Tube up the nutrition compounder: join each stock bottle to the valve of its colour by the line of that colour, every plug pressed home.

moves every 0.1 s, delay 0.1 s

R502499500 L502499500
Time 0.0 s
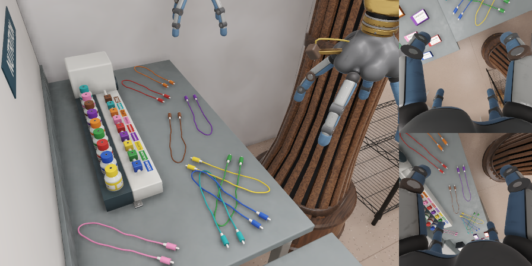C539 R503590514500600500575500434196t500390679i609500679m500609679r391500679e520527617 L584593386500600500425500566195t500610679i610500679m500390679r390500679e650557459

Ri503500499r497500499
Ri513500494r487500494
Ri523500489r477500489
Ri526500486r474500486
Ri522500486r478500486
Ri515500489r485500489
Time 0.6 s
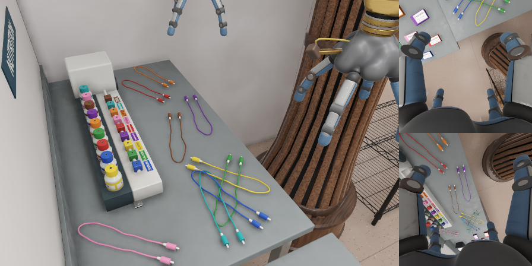C539 R503590514500600500575500434196t500390679i635500667m500609679r365500667e520527617 L584593386500600500425500566195t500610679i610500679m500390679r390500679e650557459

hold
Ri504500496r496500496
hold
R505501496i503500497r497500497 L499505499
R510505489t500501500i504500497r496500497 L495513497t500499500i499500500m500501500r501500500
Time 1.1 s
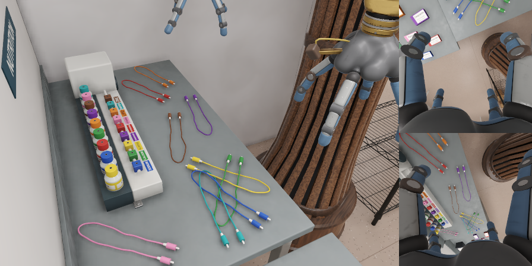C539 R503590514500600500575500434196t500390679i642500661m500609679r358500661e520527617 L584594386500600500425500566195t500610679i610500679m500390679r390500679e650557459

R518511476t500506500m500494500 L490522494t500494500i494500500m500506500r506500500
R527516462t500512500m500489500 L486530491t500488500i488500500m500512500r512500500
R536521452t500511500m500489500 L486529491t500489500i489500500m500511500r512500500
R540524447t500509500m500489500 L490521494t500491500i489500500m500511500r511500500
R535521454t500506500m500489500 L496511497t500494500i489500500m500511500r511500500
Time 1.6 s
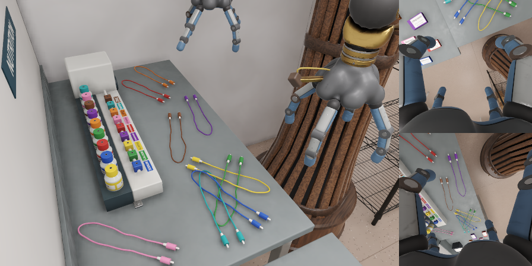C539 R516599496501600501575500434176t500403679i646500658m500598679r354500658e520535602 L577607383501600501425500566175t500598679i597500679m500403679r403500679e647555457

R525514469t500505500m500489500 L500503500t500495500i489500500m500511500r511500500
R518508480t500505500m500489500e518518478 Lt500495500i489500500m500511500r511500500
R515507483t500507500m500489500e536528478 Lt500493500i489500500m500511500r511500500
R515508482t500507500m500489500e549534475 Lt500492500i489500500m500511500r511500500
R515509481t500508500m500489500e553532473 Lt500491500i489500500m500511500r511500500
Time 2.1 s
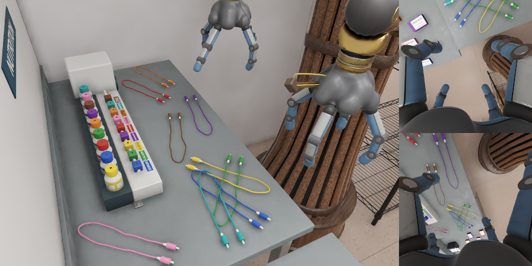C539 R527606480501600500575500434149t500412679i646500657m500581679r354500657e529546584 L576609382500600500425500566149t500588679i581500679m500419679r419500679e647555457

R512507484t500508500m500489500e545524477 Lt500491500i488500500m500512500r512500500
R508505489t500508500m500489500e534515482 Lt500491500i488500500m500512500r512500500
R506503493t500508500m500488500e528511485 Lt500491500i488500500m500512500r512500500
R506502494t500508500m500488500e529511485 Lt500491500i488500500m500512500r512500500
R506502495t500508500m500488500e532511484 Lt500490500i488500500m500512500r512500500
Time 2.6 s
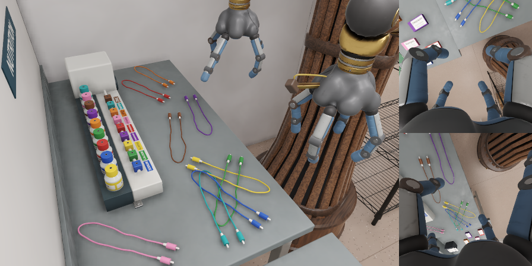C539 R532609473501600500575500434120t500425679i646500657m500564679r354500657e552558574 L576609382500600500425500566117t500573679i563500679m500437679r437500679e647555457

R505502493499500501500t500510500m500487500e543511478 Lt500488500i487500500m500512500r512500500
R506503493t500512500m500487500e556511472 Lt500488500i487500500m500513500r513500500
R509506497501500501500t500512500m500487495e562508470 L502500500t500488500i487500500m500513500r513500500
R510507498t500513499m500487489e562503468 Lt500487500i487500500m500513500r513500500
R508504495t500513500m500489488e556498465 Lt500487500i487500500m500513500r513500500
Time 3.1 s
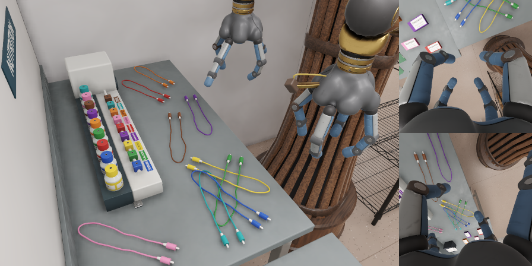C539 R535612469501600500575499434084t500442679i646500657m500545677r354500657e578564562 L576609382500600500425500566081t500555679i545500679m500455679r455500679e647555457

R505500492t500513497m500488488e538496471 Lt500487500i487500500m500513500r513500500
R505501493t500512492m500489493e520497482 Lt500487499i487500499m500513499r513500499
R506503493t500511488m500489496e509498489 Lt500487499i492500499m500508499r508500499
R509506490t500512487m500494499e507498490 Lt500487500i494500500m500506500r506500500
R509505489t500512492m500495500 Lt500489500i496500500m500505500r504500500
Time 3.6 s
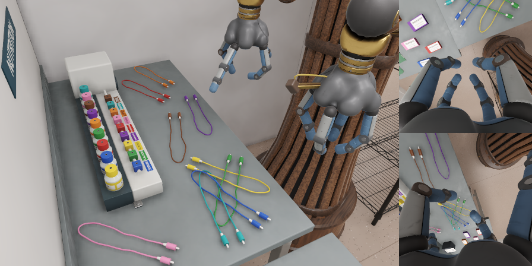C539 R538613464500600501575500434046t500462669i646500657m500527663r354500657e595563550 L576609382500600500425500566043t500534679i528500679m500472679r472500679e647555457

R507502494t500509496 Lt500499500i496500499m500504499r504500499
R503500499t500506499 Lt500494496i486500494m500514494r514500494
Rt500504500 Lt500496500i499500500m500501500r501500500
Rt500499501m500499499 Lt500494498i493500497m500507497r506500497
Rt500497501m500500499 Lt500489495i487500492m500513492r513500492
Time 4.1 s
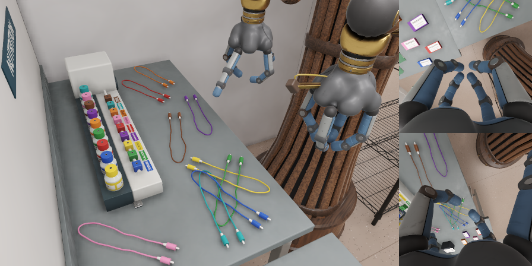C539 R540615461500600501575500434030t500474663i646500657m500524663r354500657e596562548 L576609382500600500425500566024t500524677i519500677m500481677r481500677e647555457

Rt500502499m500501500 Lt500500501i504500502m500496502r496500502
Rt500504499m500500501 Lt500500501i500500501m500500501r501500500
Lt500496498i494500497m500506497r506500497
R502499503 L501498502t500503502i507500503m500494503r494500503
Li509500504m500491504
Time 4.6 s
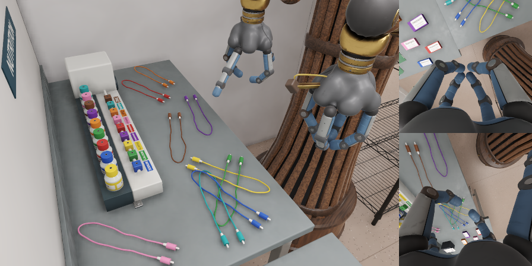C539 R540615462500600500575500434028t500476663i646500657m500524663r354500657e596562548 L576609382500600500425500566011t500518675i513500674m500487674r487500673e647555457

R502500503
hold
hold
hold
B501501497
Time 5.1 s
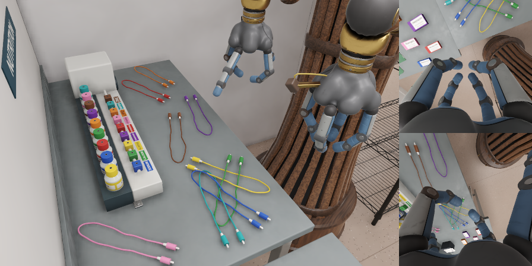C539 R540615462500600500575500434028t500476663i646500657m500523663r354500657e596562549 L576609382500600500425500566028t500524679i523500679m500477679r477500679e647555457

B503504490
Lr499500500 B506507481
B510510472
B513513463
B515516455
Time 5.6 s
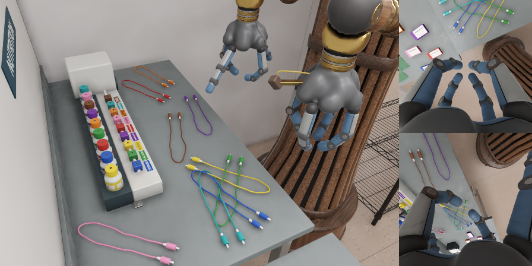C539 R536614465500600500571500429028t500476663i646500657m500523663r354500657e597562548 L566608383500600500429500571028t500524679i523500679m500476679r476500679e643555454

B518518448
B520520441
R501499502 B522522435
B524523430
B526525426
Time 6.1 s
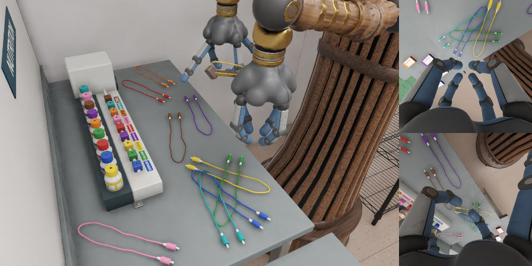C539 R521614476500600500554500416028t500476663i646500657m500523663r354500657e599562543 L533609389500600500446500584028t500524679i523500679m500476679r476500679e625555442

B527526422
B528527420
B528527419
B528527419
B528526419
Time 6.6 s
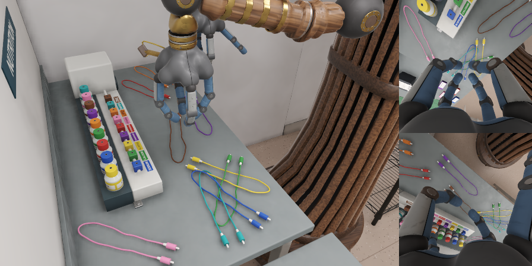C539 R506615495500600500526500403028t500476663i646500657m500523663r354500657e600562537 L492609408501600500474500597028t500524679i523500679m500476679r476500679e595555432

B528526421
B526525425
B524524429
B523523433
B521521439
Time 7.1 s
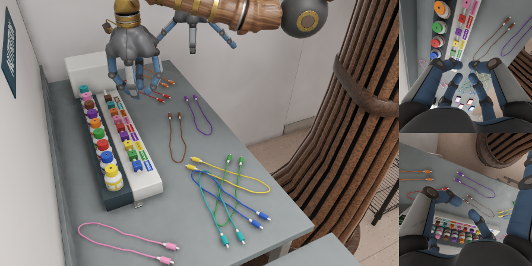C539 R498615517501600500498500400028t500476663i646500657m500523663r354500657e600562531 L459609438501600500502500600028t500524679i523500679m500476679r476500679e565555432

B518518446
B516516453
B513514461
B510511469
B507508478
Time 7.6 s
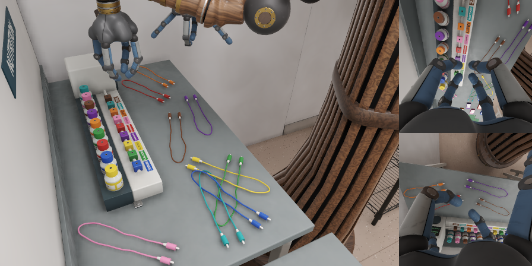C539 R495615532501600500480500402028t500476663i646500657m500523663r354500657e599562527 L444609462501600500521500598028t500524679i523500679m500476679r476500679e545555437

B505505487
hold
hold
hold
hold
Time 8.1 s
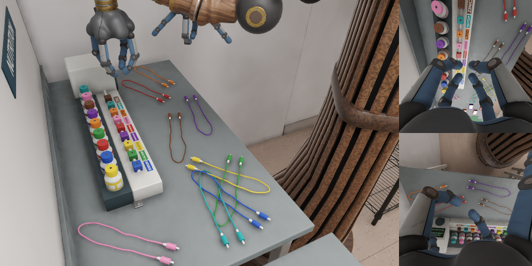C539 R495614535500600500476500403028t500476663i646500657m500523663r354500657e598562526 L441609466501600500524500597028t500524679i523500679m500476679r476500679e540555438

hold
hold
L501499500
R502499500e497502495 Le497502501
R502498500e496506493 L502498500e496506501
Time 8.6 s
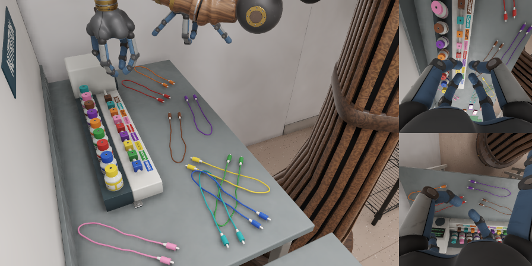C539 R495615535501600500476500403028t500476663i646500657m500523663r354500657e598562526 L441609466501600500524500597028t500524679i523500679m500476679r476500679e540555438

Re495510491 Le495510502
Re494513489 Le494512502
Re493515488 Le493514502
Re492515487 Le493515502
Re492515488 Le493515502
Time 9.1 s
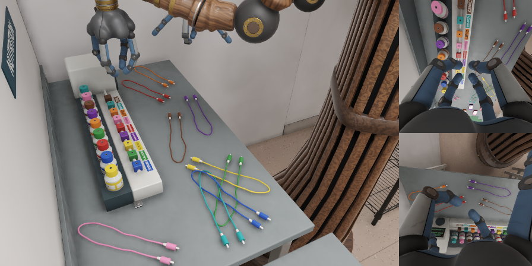C539 R495614535500600500476500403028t500476663i646500657m500523663r354500657e596568523 L441609466500600500524500597028t500524679i523500679m500476679r476500679e539561438

Re492514489 Le493513502
R502500500e493511490 L501499500e493511502
Re494508492 L501500500e494508502
R502501500 Le496504502
R502500500
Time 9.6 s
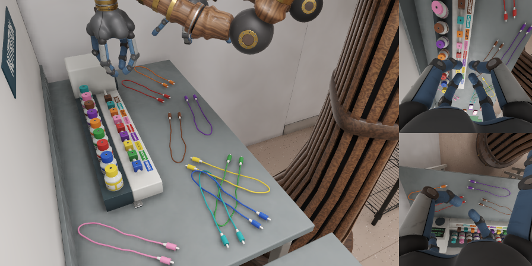C539 R495614535500600500476500403028t500476663i646500657m500523663r354500657e594576519 L441609466500600500524500597028t500524679i523500679m500476679r476500679e537569439

L501499501
hold
hold
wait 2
L501498500500501500500
L500497501500502501500
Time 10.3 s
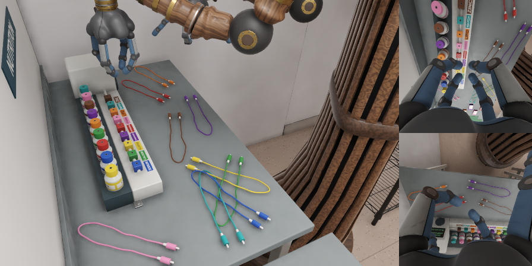C539 R496614535500600500476500403028t500476663i646500657m500523663r354500657e594576519 L441609466501600500524500597028t500524679i523500679m500476679r476500679e537569439

L498495501501503501500
L497494501501504501500e494498496
L495492500501505502500e493498494
L494491500501506503500e493498495
L494489501501508503500e492497495
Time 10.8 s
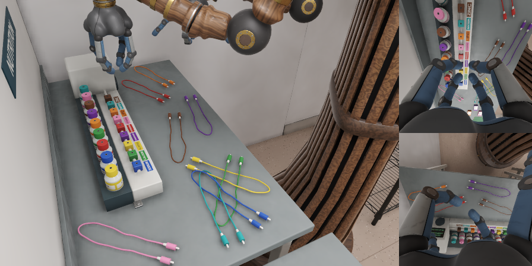C539 R496614535500600500476500403028t500476663i646500657m500523663r354500657e594576519 L439606466498600501531499595028t500524679i523500679m500476679r476500679e536569438

L494489501500509503500e491496494
L493488500500510503500e490496493
L493487500501511503500e490496491
L493487500501511503500e490496490
L493487499500512504500e490495489
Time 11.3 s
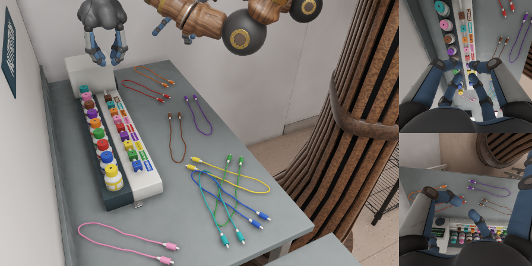C539 R496614535500600500476500403028t500476663i646500657m500523663r354500657e594576519 L434600467493600503548501588028t500524679i523500679m500476679r476500679e532567434

L493486498500513504500e490495488
L493486498500514504500e489495487
L494488497499515503500e490495485
L496489496499515503500e490495484
L497489496499516503500e491495483
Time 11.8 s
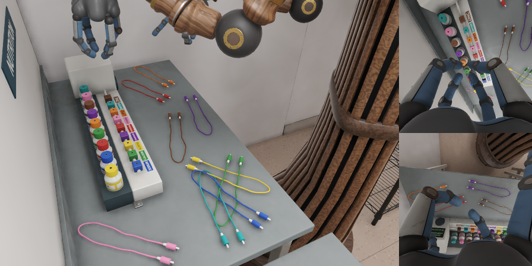C539 R496614535500600500476500403028t500476663i646500657m500523663r354500657e594576519 L430593465487599505569506572028t500524679i523500679m500476679r476500679e528565427

L498490495498516503500e492495482
L499492494498516503500e492495481
L501494493498517502500e493495479
L502495492497517502500e494494479
L504497491497517502500e495494479
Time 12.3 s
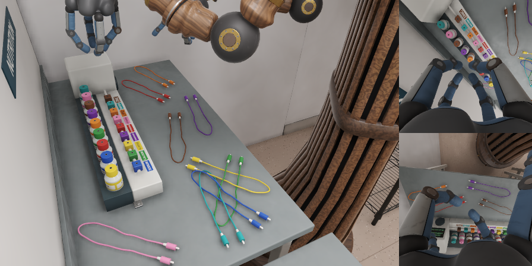C539 R496614535500600500476500403028t500476663i646500657m500523663r354500657e594576519 L428589462483598505588512547028t500524679i523500679m500476679r476500679e525564416

L506499491497517501500e496495478
R502500501 L507501490497517500500e497495478
L509502490497517499500e498494478
L511505489496516499500e499494478
L512506489496515499500e500495478
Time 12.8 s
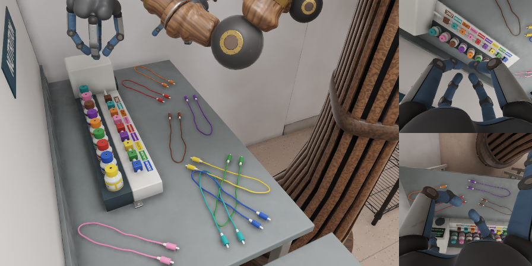C539 R496614535500600500476500403028t500476663i646500657m500523663r354500657e594576519 L432590456484599505598515515028t500524679i523500679m500476679r476500679e525562404

L513507489497515498500e501495478
L515508488497515497500e502495479
L516509488497514497500e503495480
L516510489498513497500e503496481
L516510489498513497500e503496482
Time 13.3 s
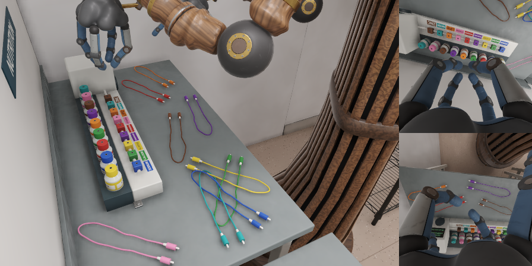C539 R496614535500600500476500403028t500476663i646500657m500523663r354500657e594576519 L439595449488599502598512487028t500524679i523500679m500476679r476500679e527560392

L517510489498512496500e504496483
L517510490498511496500e504495485
L516510491498510496500e504496486
L516509492499509497500e504497487
L515508492499507497500e504497488
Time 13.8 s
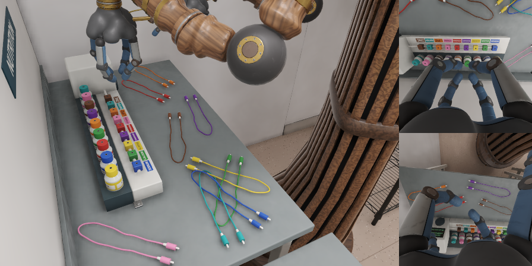C539 R496614535500600500476500403028t500476663i646500657m500523663r354500657e594576519 L447601444494600501594506465028t500524679i523500679m500476679r476500679e531559383

L514507493499506497500e503497490
L513506495499506497500e502497492
L511505495499505497500e501498494
L508504497500504498500e500498496
L506502498500503499500e500498497
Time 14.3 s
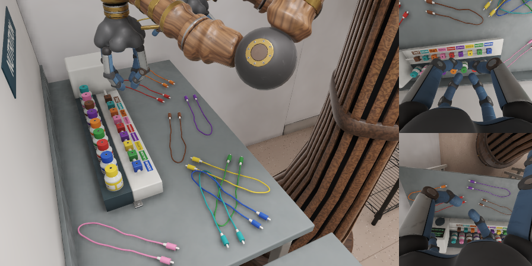C539 R496614535500600500476500403028t500476663i646500657m500523663r354500657e594576519 L454605440499600500589501455028t500524679i523500679m500476679r476500679e535558378

L505501499e499498498
Le498499500
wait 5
L502499501
hold
hold
hold
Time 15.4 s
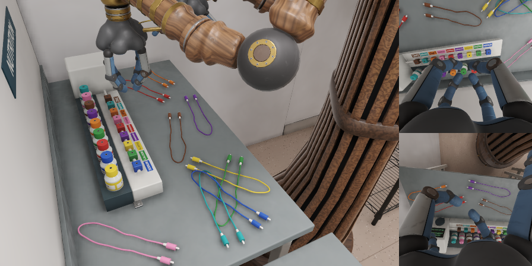C539 R496614535500600500476500403028t500476663i646500657m500523663r354500657e594576519 L455606439500600500589500453028t500524679i523500679m500476679r476500679e536558377

hold
R501499501
R500499501
R498498500500501501500
R497498500e496499500
R496497500500501502500e496500503
R496497501500502502500e496500502
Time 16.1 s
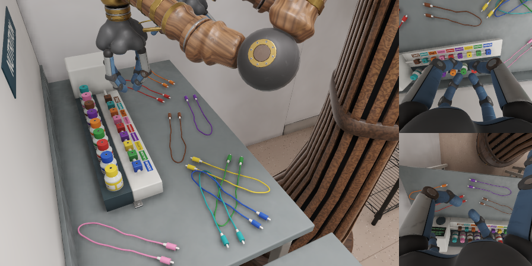C539 R494614534500600500476500403028t500476663i646500657m500523663r354500657e593576518 L455606439500600500589500453028t500524679i523500679m500476679r476500679e536558377

R495497501500502502500e494499500
R494497501500502502500e494499501
R493496501500502502500e493499502
R492496502500503503500e493499502
R491496502500503503500e493499503
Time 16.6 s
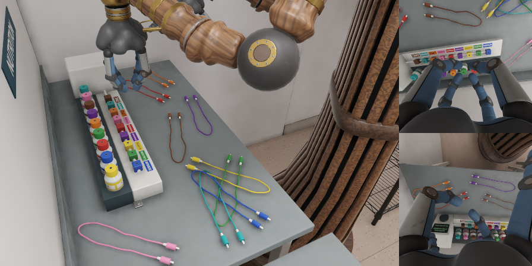C539 R490612534496600501472500404028t500476663i646500657m500523663r354500657e590576520 L455606439500600500589500453028t500524679i523500679m500476679r476500679e536558377

R491496502501503503500e493499504
R491495502501503503500e493499504
R491495502500503503500e493499504
R491495502500504503500e493499505
R490496502500504503500e493499506
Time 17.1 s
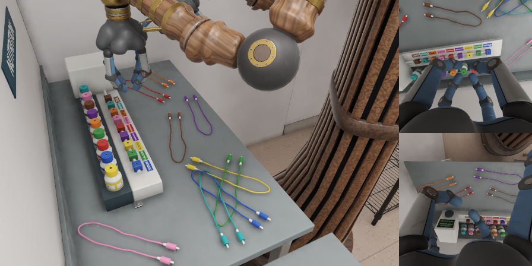C539 R484610535492600502466499406028t500476663i646500657m500523663r354500657e588576523 L455606439500600500589500453028t500524679i523500679m500476679r476500679e536558377

R490496503500503503500e493500506
R491496503500503503500e494500506
R492497502500504503500e495500506
R492497503500504503500e495499507
R492498503500504503500e495500507
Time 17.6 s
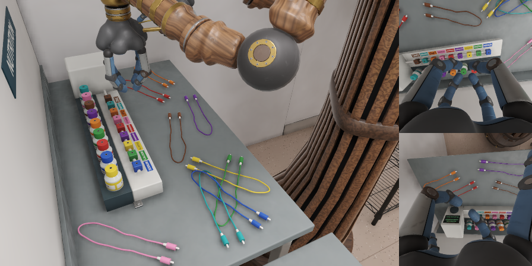C539 R478608536487599503460498409028t500476663i646500657m500523663r354500657e585576526 L455606439500600500589500453028t500524679i523500679m500476679r476500679e536558377

R493498503501504503500e495500507
R494499503501504503500e496500508
R494499503500504503500e496499508
R495500503499504502500e496499508
R496500503500503502500e496500507
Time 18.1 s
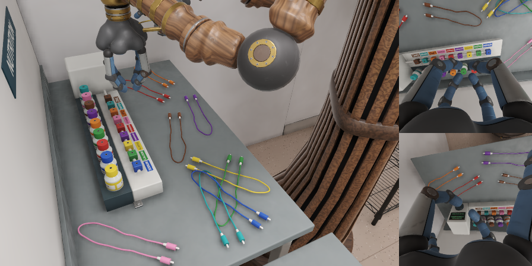C539 R473608537483598506453497412028t500476663i646500657m500523663r354500657e583576531 L455606439500600500589500453028t500524679i523500679m500476679r476500679e536558377

R497501503500503502500e497500507
R497502503500504502500e497500507
R498502503500504502500
R498502502500503501500e498500507
R499502501499503501500e497499508
